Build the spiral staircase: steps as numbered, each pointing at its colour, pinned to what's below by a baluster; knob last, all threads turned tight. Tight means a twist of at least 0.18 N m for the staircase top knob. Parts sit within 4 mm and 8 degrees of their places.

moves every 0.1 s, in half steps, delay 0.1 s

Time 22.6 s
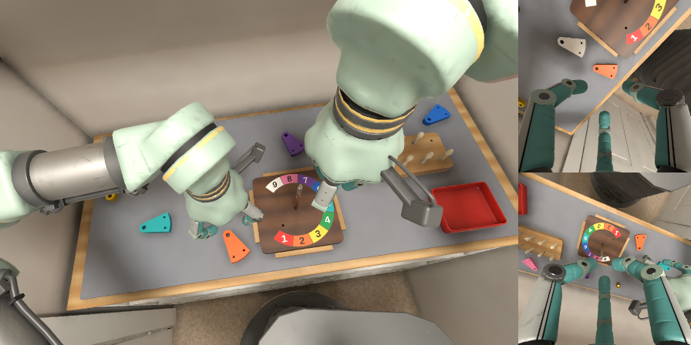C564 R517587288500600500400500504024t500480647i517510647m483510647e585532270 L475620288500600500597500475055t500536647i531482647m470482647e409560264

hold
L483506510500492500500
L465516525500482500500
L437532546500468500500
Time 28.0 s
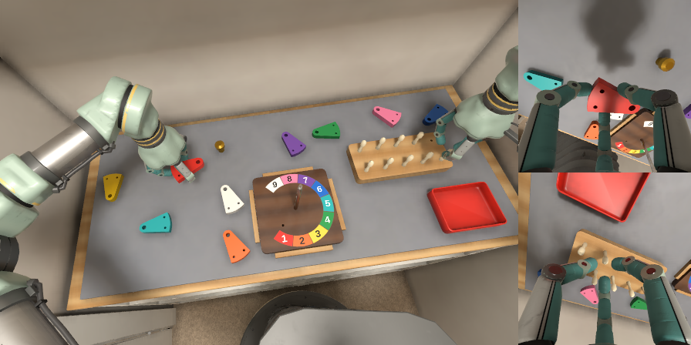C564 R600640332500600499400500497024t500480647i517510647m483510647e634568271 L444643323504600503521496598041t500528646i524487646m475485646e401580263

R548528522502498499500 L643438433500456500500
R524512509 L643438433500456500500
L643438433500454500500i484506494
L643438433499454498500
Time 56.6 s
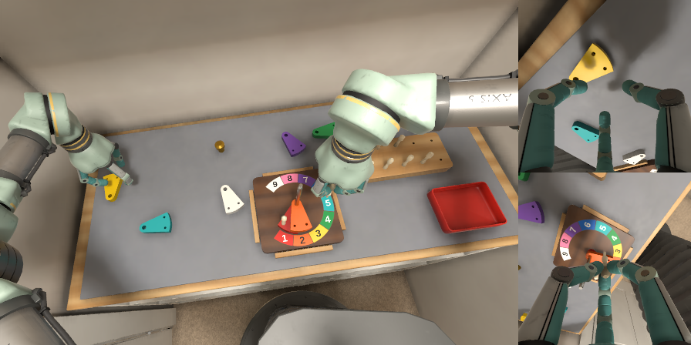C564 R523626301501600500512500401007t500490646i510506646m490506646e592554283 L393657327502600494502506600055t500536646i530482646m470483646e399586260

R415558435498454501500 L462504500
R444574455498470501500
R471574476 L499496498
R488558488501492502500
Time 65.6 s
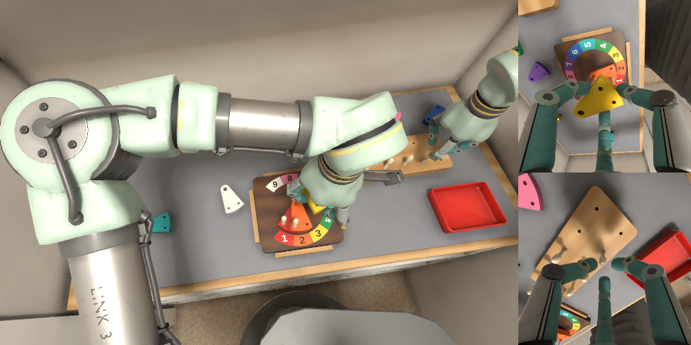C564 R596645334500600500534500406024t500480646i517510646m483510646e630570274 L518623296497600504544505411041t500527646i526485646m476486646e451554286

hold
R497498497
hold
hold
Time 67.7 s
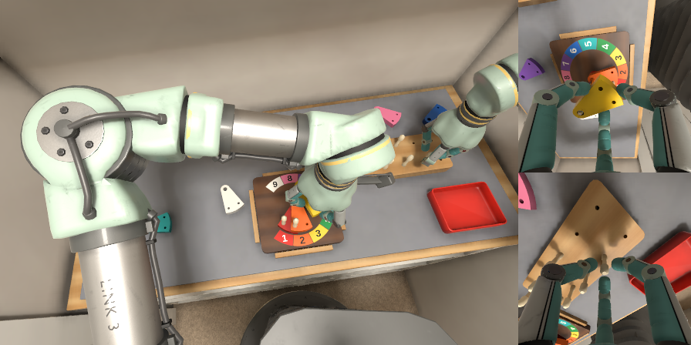C564 R595653334500600500534500406024t500480646i517510646m483510646e630573275 L518630296497600505551506414041t500527646i526485646m476486646e451559288

hold
hold
L499518498
L499542498
L499568498
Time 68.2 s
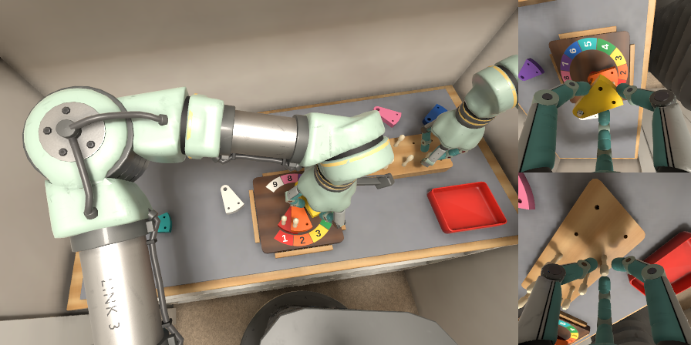C564 R595653334500600500534500406024t500480646i517510646m483510646e630573275 L518631296497600505551506414041t500527646i526485646m476485646e451559288

L499582498
L499588498
L498590496
L497578497
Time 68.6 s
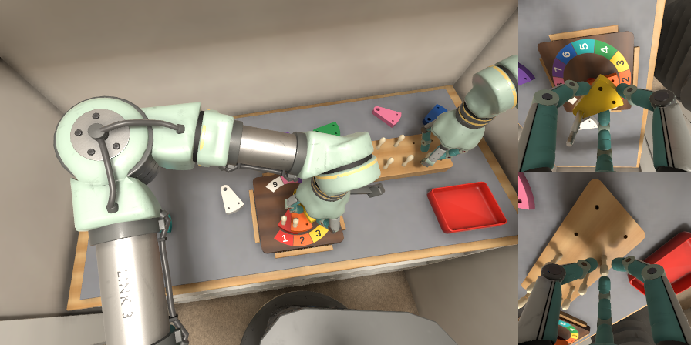C564 R595653334500600500534500406024t500480646i517510646m483510646e630573275 L518643296497600505551506414041t500527646i526485646m476486646e452567291

L498562496
L498538496
L499518498t501492497i481507492
hold
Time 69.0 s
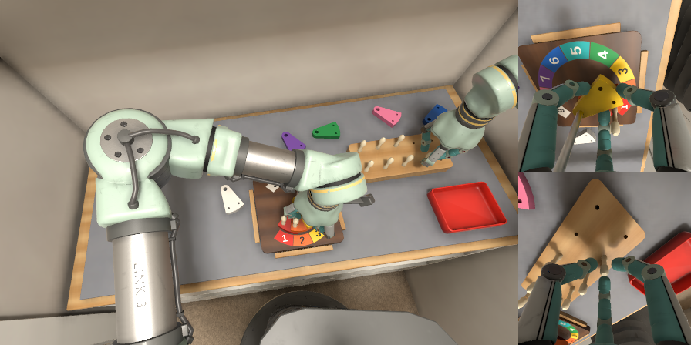C564 R595653334500600500534500406024t500480646i517510646m483510646e630573275 L518654296497600505551506414041t500527646i526485646m476486646e453574293

hold
hold
Rt500503500i497499500m503498500 Lt501494498i486506495m512504496
Rt500504500m504498500 Lt500498500i495502499m504501499
Ri497498500m504498500 Lt500501500i501500500m499500500
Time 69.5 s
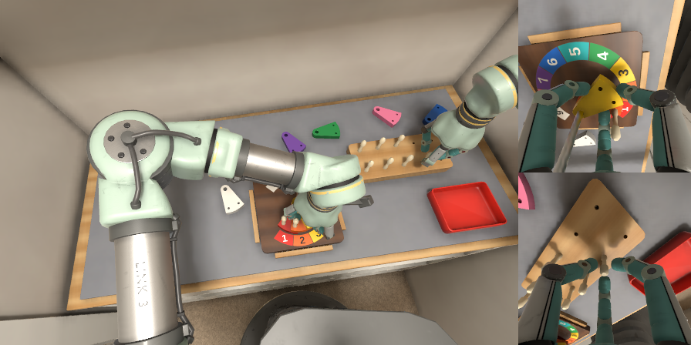C564 R595653334500600500534500406021t500481646i516509646m484509647e630573275 L518655296497600505551506414041t500527646i526484646m476485646e453575293

Rt500504500i497498500m504498500 Lt500502500i502499500m498499500
Rt500504500i497498500m504498500 Lt500503500i502498500m498498500
Rt500504500i497498500m504497500 Lt500504500i503498500m497498500
Rt500504501i497498501m504497500 Lt500506500i504498500m496498500
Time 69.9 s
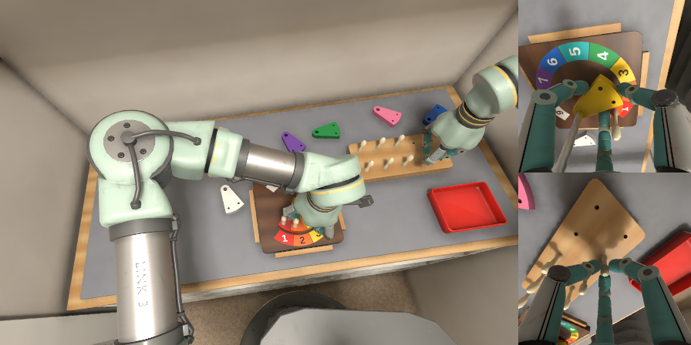C564 R595653334500600500534500406012t500486646i513507646m488507647e630573275 L518655296497600505551506414047t500530646i529483646m474484646e453575293

Rt500502501i496498501m502499500 Li502499500
Rt500502498i496498498m505498497 Lm497499500
Rt500507495i490495493m511494493 Li499501500
Rt500511493i487492490m515492490 Lt500501500
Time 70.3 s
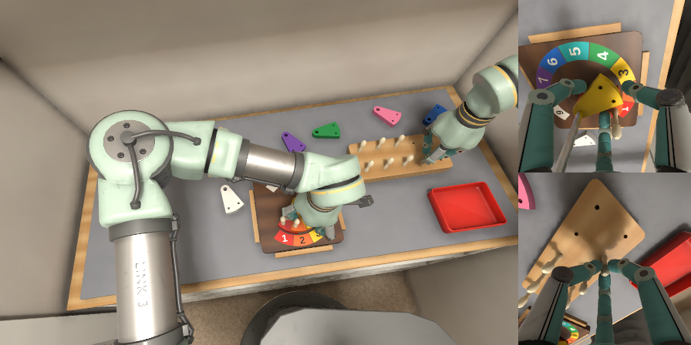C564 R595653334500600500534500406009t500487647i511506647m490506647e630573275 L518655296497600505551506414055t500535646i532482646m470482646e453575293

Rt500508496i490494494m511494494
Rm510494494
hold
Rt500508496i489494494 L498494496
L498474496
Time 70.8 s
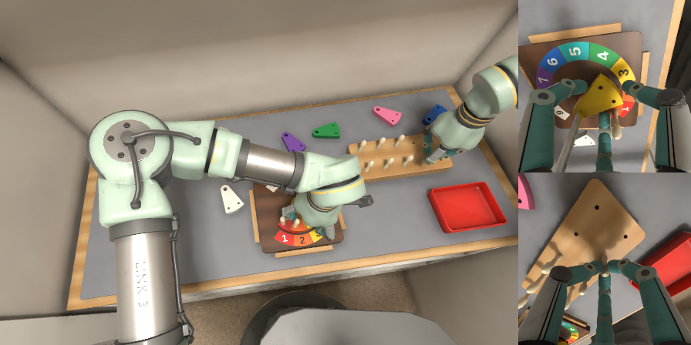C564 R595653334500600500534500406008t500488646i511506646m491505646e630573275 L518655296497600505551506414055t500536646i531482646m469482646e453575293

Ri489494493m511493493 L499448498
Rt500509496 L499420498
Ri488493493m512493493 L499400498
Rt500509495 L497390497
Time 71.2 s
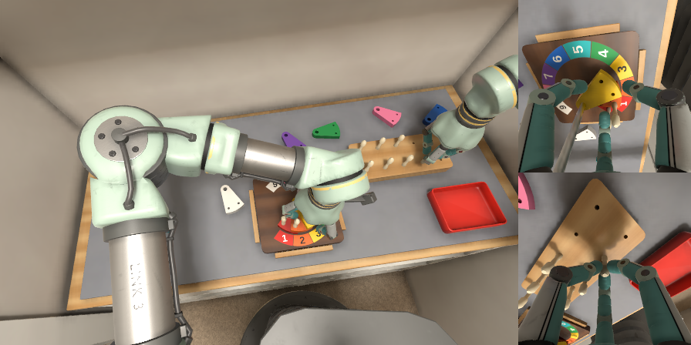C564 R595653334500600500534500406007t500488646i511506646m491505646e630573275 L518649296497600505551506414055t500536646i531482646m469482646e452571292

R499494498t500510495i488493493 L494384501
R499474498 L482384508
R499452498i487492492m513492492 L463390519499500498500
R497428497 L431416540
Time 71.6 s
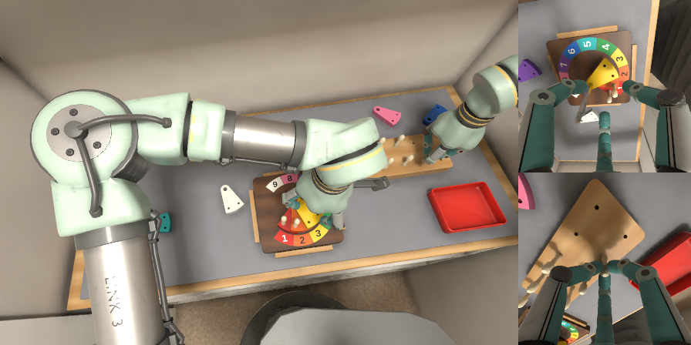C564 R595652334500600499534499406007t500488646i511506646m491505646e630573275 L517632297497600505551506414055t500536646i531482646m469482646e450559288

R493414494502502499500t500511495 L399448557497500497500
R475406489t500511494i486492491 L378492571
R453406480m514492491 L372526576495500498500
R415420464m514491491 L377560573
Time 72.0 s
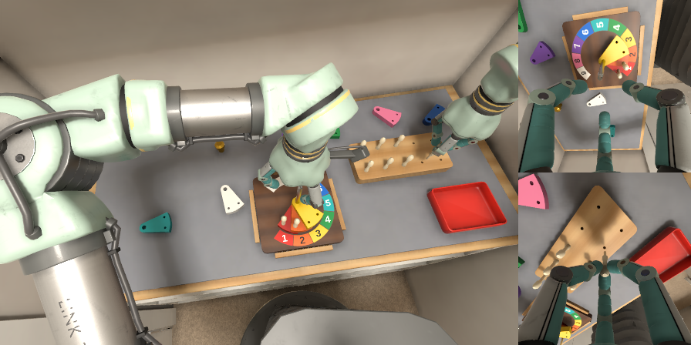C564 R594641333500600500534500406007t500488646i511506646m491505646e630566273 L504621305498600504551504414055t500536646i531482646m469482646e438555282

R385440449 L384580568497500499500
R361476440 L396590561497500499500
R355512437 L406590554497500499500
R360544439 L427574542
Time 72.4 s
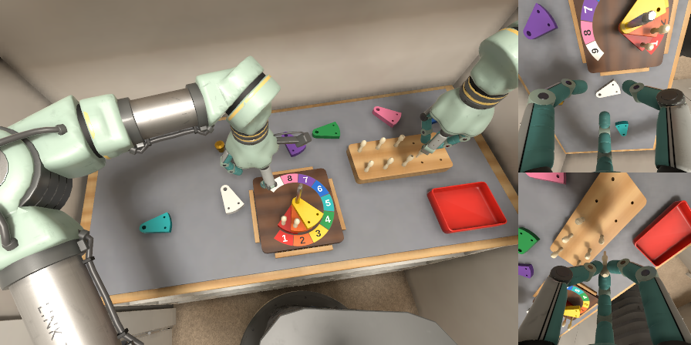C564 R579630327501600501534500406007t500489646i511506645m491505646e624559274 L486632317499600501551501414055t500536646i531482646m469482646e426563279

R373564444 L446556531
R400562455 L470530516500500500500
R430548466 L485514507
R460528479
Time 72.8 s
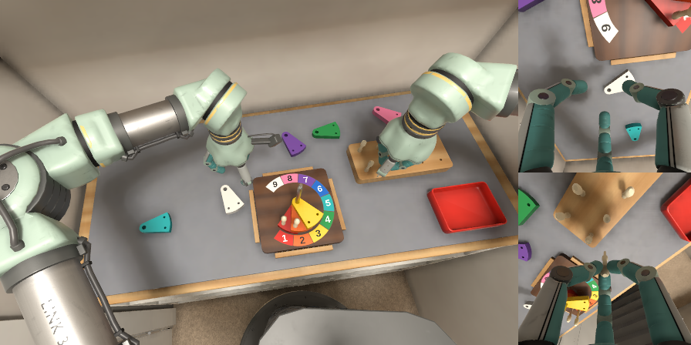C564 R558639318501600500534500406007t500489646i511506645m491505646e614562280 L475643323500600500551500414055t500536646i531482646m469482646e422570279

L501498497
hold
hold
R501498497
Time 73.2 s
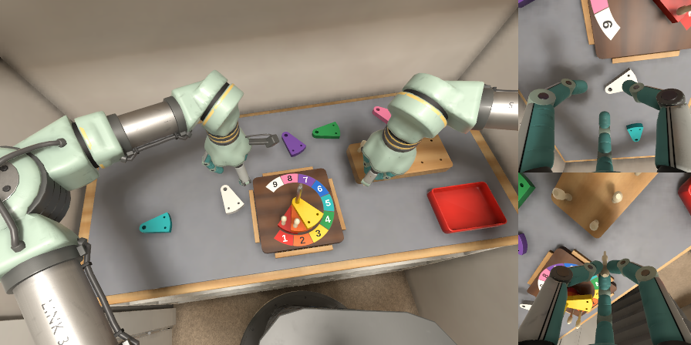C564 R552642316501600500534500406007t500489646i511506645m491505646e611564282 L475644323500600500551500414055t500536646i531482646m469482646e421570279

hold
R501498497
hold
R504498498 L505496498
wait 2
L501496497
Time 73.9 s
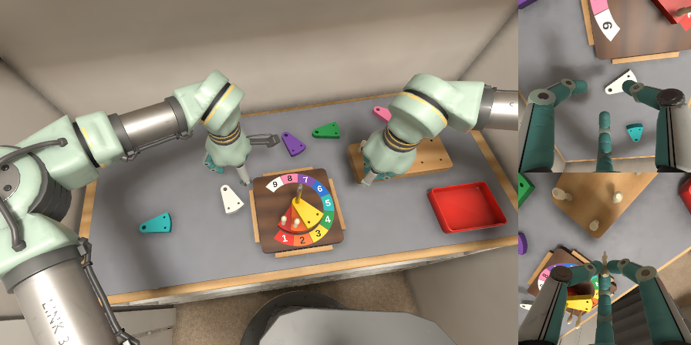C564 R552642316500600500534500406007t500489646i511506645m491505646e612564282 L475644323500600500551500414055t500536646i531482646m469482646e422570279

hold
R501498497
hold
B500498504
B500491516
B500480534
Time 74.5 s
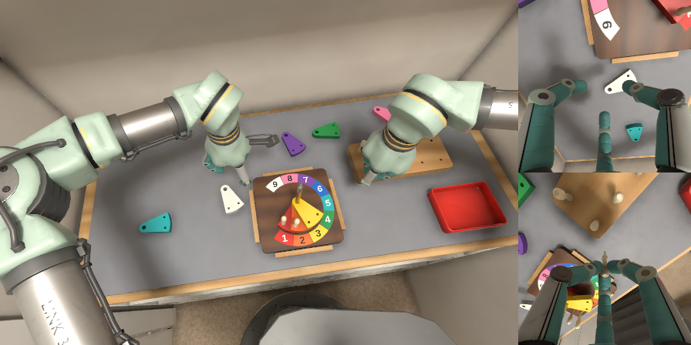C564 R552643316500600500534500406007t500489646i511506645m491505646e612564282 L474644323500600500551500414055t500536646i531482646m469482646e422570278

B500471551
B501464563
B501461568
B501461568
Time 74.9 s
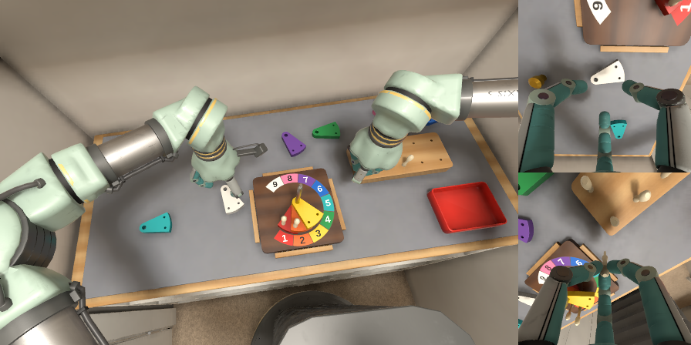C564 R546642319500600500548500412007t500489646i511506645m491505646e610565293 L468643313500600500564500423055t500536646i531482646m469482646e422570264

Rt500511494i486491491m514492492 B501465562
B501471552
B500480536
B500490518
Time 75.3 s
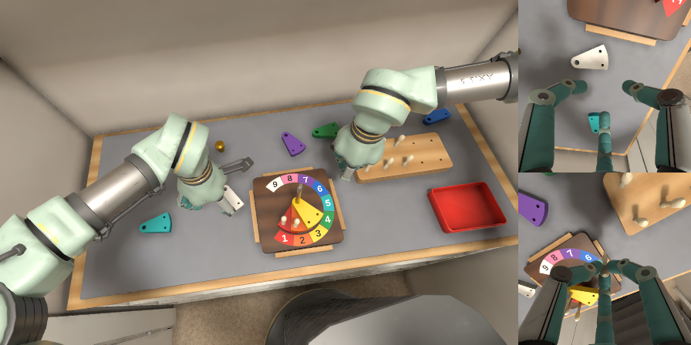C564 R538643321500600500562500422007t500489646i511506645m491505646e605565307 L463644303500600500576500435055t500536646i531482646m469482646e426570245

hold
hold
hold
hold
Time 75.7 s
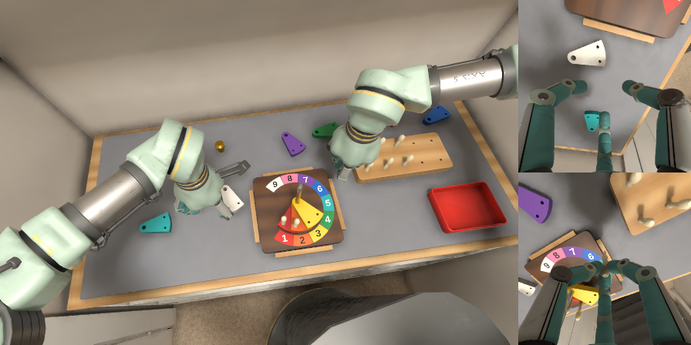C564 R537643321500600500564500423007t500489646i511506645m491505646e604564309 L462644301500600500577500436055t500536646i531482646m469482646e427570242

hold
R494488481500496500500
R478478462500492500500
R456460432500486500500
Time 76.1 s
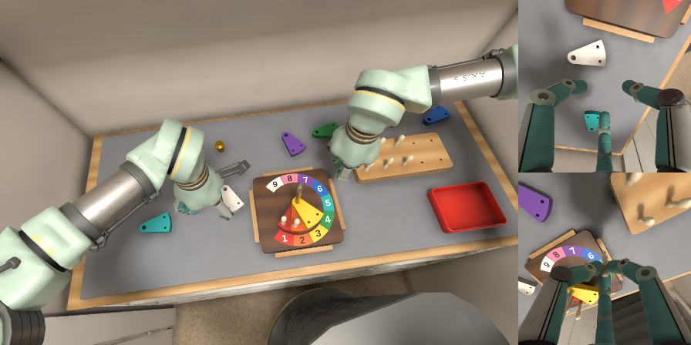C564 R537642320500600500564500423007t500489646i511506645m491505646e604564309 L462644301500600500577500436055t500536646i531482646m469482646e427570242

R440448411500482500500
R430438395500478500500
R427440388500476500500
R432466395498476501500
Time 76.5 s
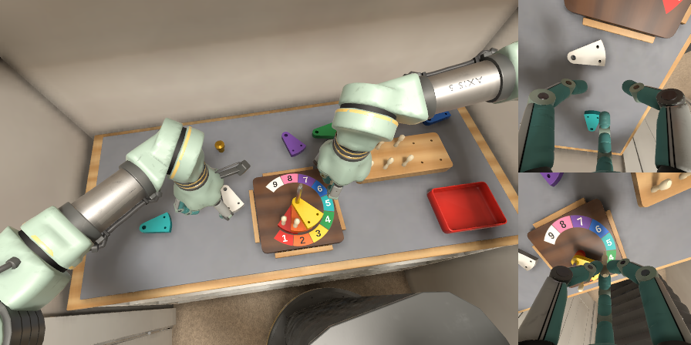C564 R527634307500600501571500430007t500489646i511506645m491505646e597559307 L462644301500600500577500436055t500536646i531482646m469482646e427570242

R442498408498480501500
R463526438
R480540465
R494532487
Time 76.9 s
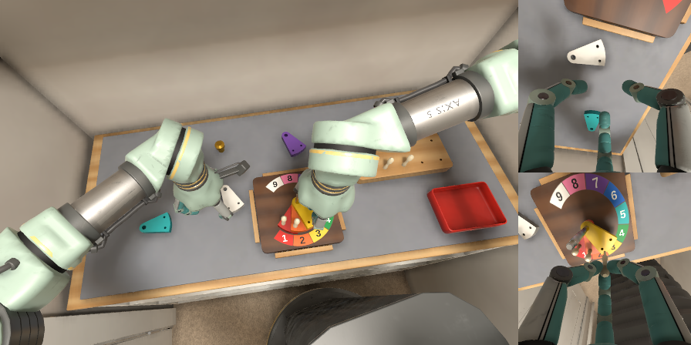C564 R518634293500600500578500438007t500489646i511506645m491505646e586557305 L461644301500600500577500436055t500536646i531482646m469482646e427570242

hold
R504504498501498502500
hold
hold
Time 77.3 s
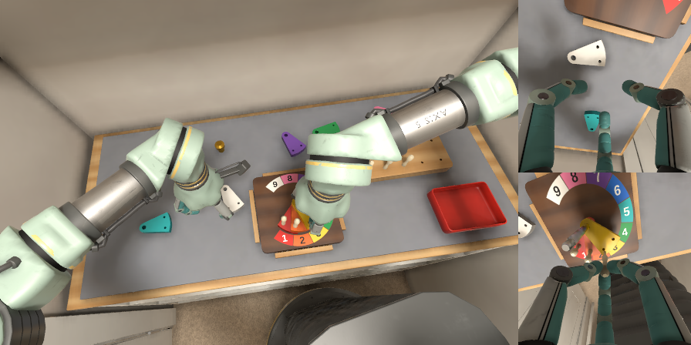C564 R517637292500600500579500438007t500489646i511506645m491505646e584560305 L462644301500600500577500436055t500536646i531482646m469482646e427570242

hold
R502500499
R501504502496500502500
R500508504
R502510504495500502500
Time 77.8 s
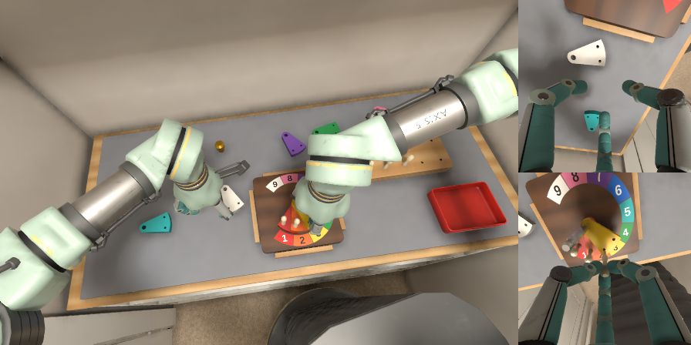C564 R517638292499600499579500439007t500489646i511506645m491505646e584560306 L462644301500600500577500436055t500536646i531482646m469482646e427570242

R502510504
R503510501
R500512500m513491492
R499512498
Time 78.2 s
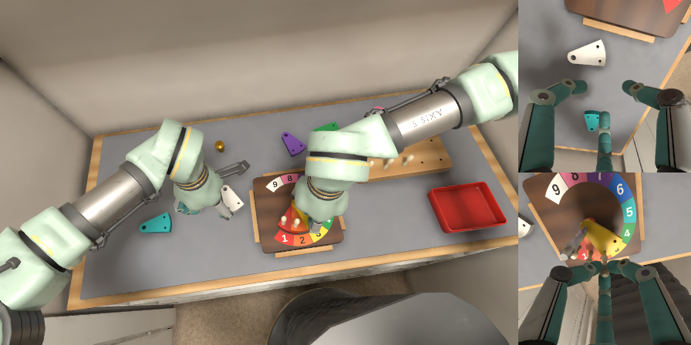C564 R517640293499600497579500439007t500489646i511506645m491505646e585562307 L462644301500600500577500436055t500536646i531482646m469482646e427570242

R498512496
R498512496
R498512496
R499514498
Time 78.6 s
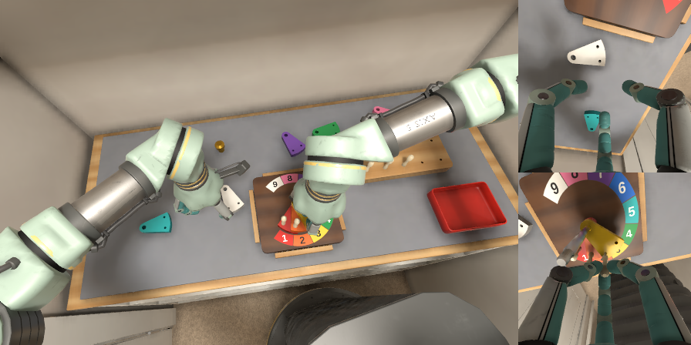C564 R516642293499600497579499438007t500489646i511506645m491505646e584564307 L462644301500600500577500436055t500536646i531482646m469482646e427570242

R501512497
R502512499
R502510499
hold
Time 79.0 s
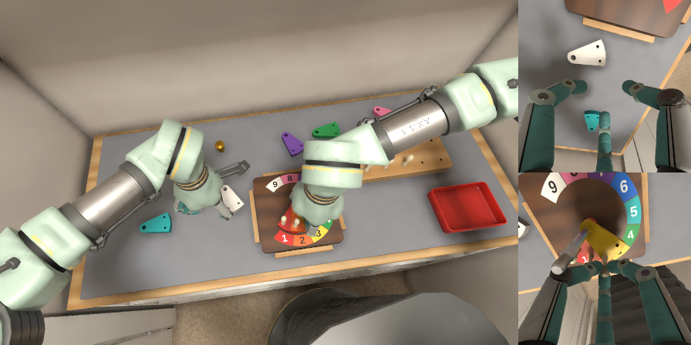C564 R516644293499600497579500439007t500489646i511506645m491505646e583565307 L462644301500600500577500436055t500536646i531482646m469482646e427570242

hold
hold
hold
R503498497t500506497i493495496m507495496
Rt500499500i499500500m501500500
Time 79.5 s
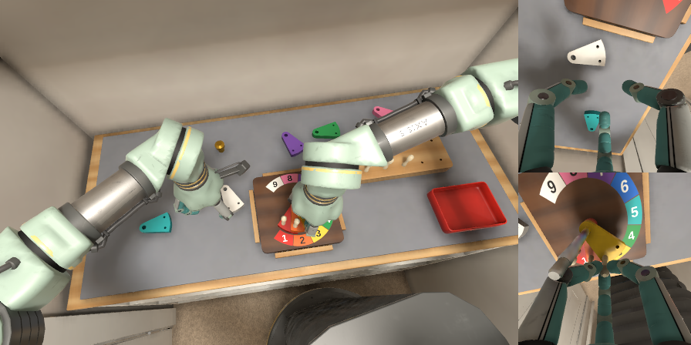C564 R516645293499600497579500439007t500489646i511506645m491505646e583566307 L462644301500600500577500436055t500536646i531482646m469482646e427570242

Rt500499500i501501500m499501500
Rt500498500i502501500m498501500
R502498499t500497500i503502500m497502500
Rt500492500i507504500m491505500
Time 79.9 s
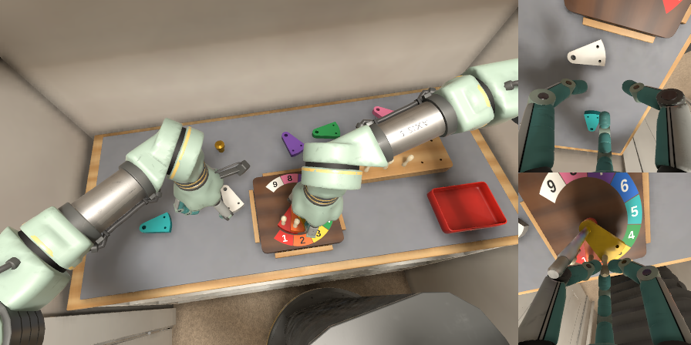C564 R516645293499600497579500439012t500486646i513507646m489506646e583566307 L462644301500600500577500436055t500536646i531482646m469482646e427570242

Rt500483500i515508500m484509500
Rt500481500i516509500m483510500
hold
hold
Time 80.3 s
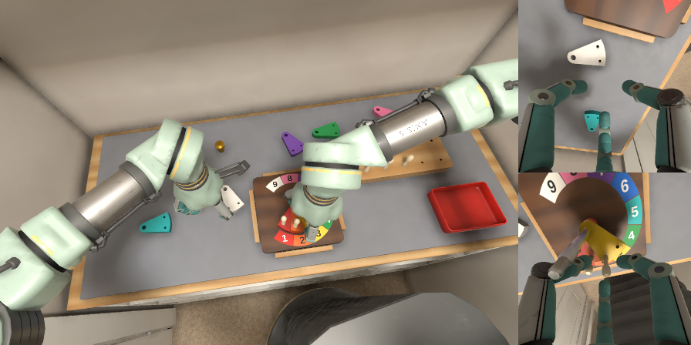C564 R516645293499600497579500439045t500468646i526515646m474515646e583566307 L462644301500600500577500436055t500536646i531482646m469482646e427570242

Rm497502500
hold
Rt500500501i501501501
hold
R504484498
R504462498
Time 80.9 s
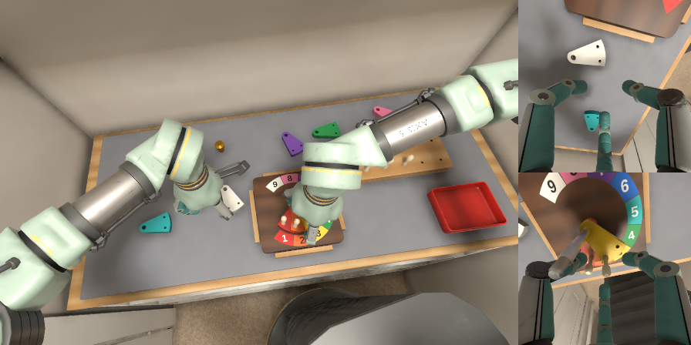C564 R516645293499600497579500439055t500465647i531518647m469518646e583566307 L462644301500600500577500436055t500536646i531482646m469482646e427570242

R519442489
R549434473
R579448481500504500500
R599476514500512500500
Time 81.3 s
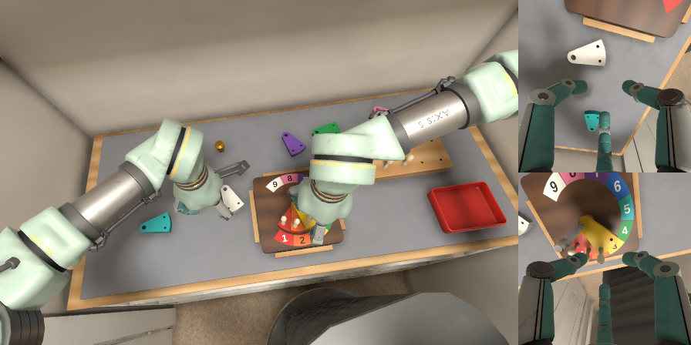C564 R519637291498600498579500439055t500465647i531518647m469518646e586561306 L461644301500600500577500436055t500536646i531482646m469482646e427570242

R593508565500518500500
R569532612500524500500
R544544640500526500500
R529550656500528500500
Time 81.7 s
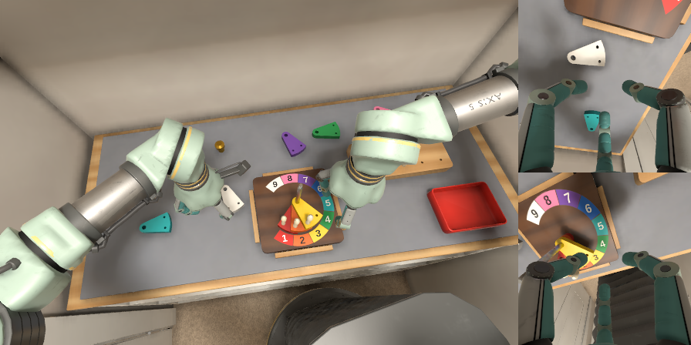C564 R533638301498600498572500431055t500465647i531518647m469518646e601561308 L462644301500600500577500436055t500536646i531482646m469482646e427570242

R525550660502528499500
R523550661503528501500
R523548661503528501500
R523550661503528501500
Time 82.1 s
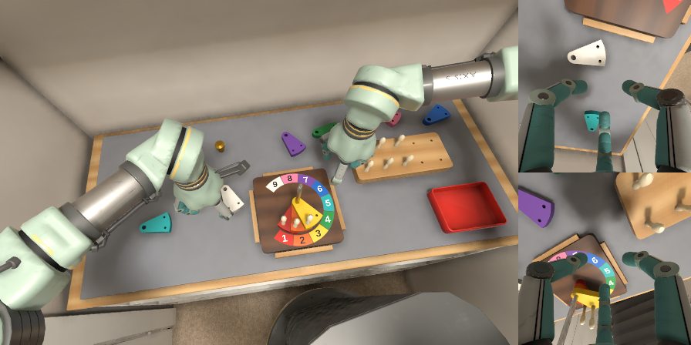C564 R536646327498600498561500421055t500465647i531518647m469518646e604568310 L462644301500600500577500436055t500536646i531482646m469482646e427570242

R521548657503526501500
R519546652503526501500
R516540631503522501500
R513530602503518501500
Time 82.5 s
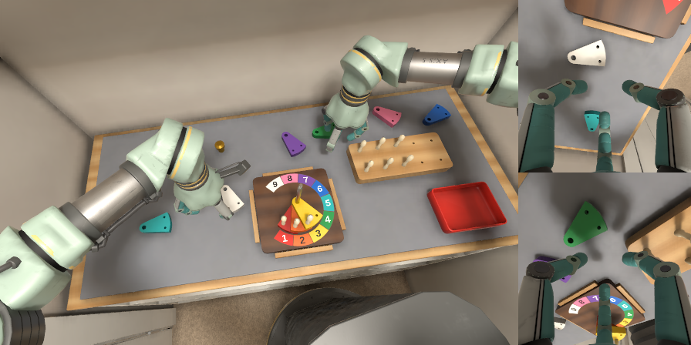C564 R540655352497600498548500412055t500465647i531518647m469518646e599578312 L462644301500600500577500436055t500536646i531482646m469482646e427570242

R508518565
R504508533503506501500
hold
hold
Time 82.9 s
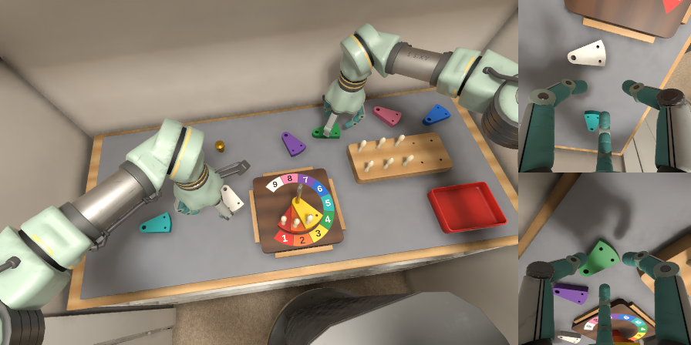C564 R541658364497600499543500410055t500465647i531518647m469518646e590585312 L462644301500600500577500436055t500536646i531482646m469482646e427570242

hold
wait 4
R500496496
hold
hold
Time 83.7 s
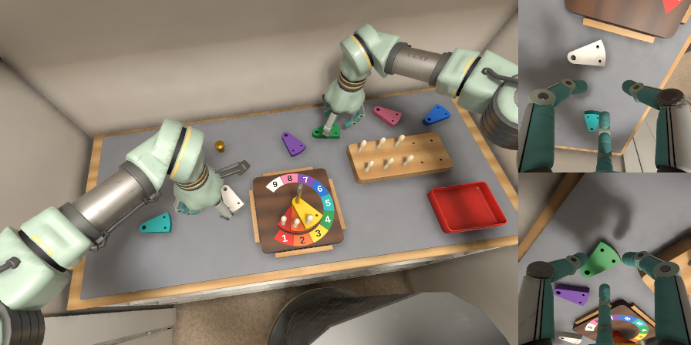C564 R541658364497600499542501409055t500465647i531518647m469518646e590585312 L462644301500600500577500436055t500536646i531482646m469482646e427570242

R500514496
R500532496
R502548495
R503548497
